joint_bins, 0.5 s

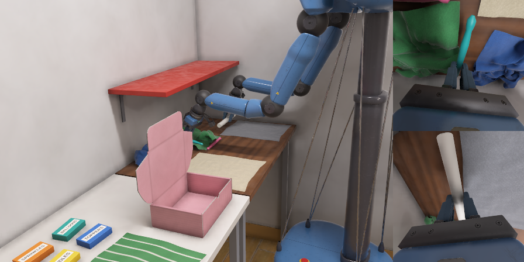R joints -10 19 81 -2 -80 -86, 618 -127 58, 34 3 -94, -94 -9 -34, 26. L joints 5 18 81 2 -72 -7, 648 256 67, 46 1 -89, 3 100 3, 13. Torso joints 719. Base. Camera -294 1677 642, 50 -81 -31, -86 -51 -5

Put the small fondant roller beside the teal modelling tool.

128 123 137 127 120 132 3 118 112 153 139 119 71 0 128 128 128 128
